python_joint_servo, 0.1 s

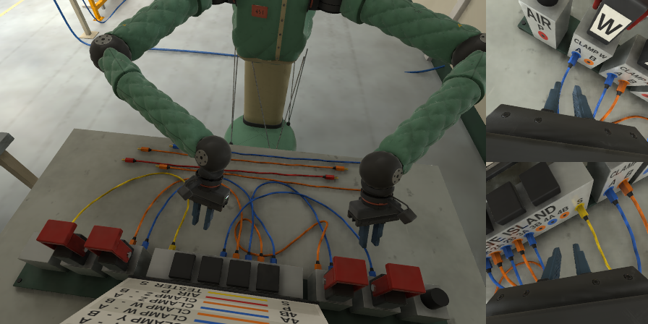R joints 86 28 -90 84 -123 78 -106, 987 -97 93, 49 -13 -86, -25 -97 0, 24. L joints 92 47 -100 89 -117 67 -112, 970 351 93, 48 16 -86, 32 -95 0, 24. Torso joints 618. Base. Camera 1254 53 764, -59 -8 -81, -15 99 1
right.servo_j([1.493, 0.491, -1.574, 1.466, -2.152, 1.353, -1.843])
right.gripper.move(0.024)
left.servo_j([1.612, 0.827, -1.752, 1.554, -2.042, 1.170, -1.956])
left.gripper.move(0.024)
torso.move(0.618)
base.move(0.000, 0.000, 0.000)

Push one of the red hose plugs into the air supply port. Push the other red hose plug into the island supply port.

right.servo_j([1.496, 0.551, -1.574, 1.544, -2.162, 1.443, -1.697])
left.servo_j([1.620, 0.830, -1.754, 1.622, -2.072, 1.285, -1.759])
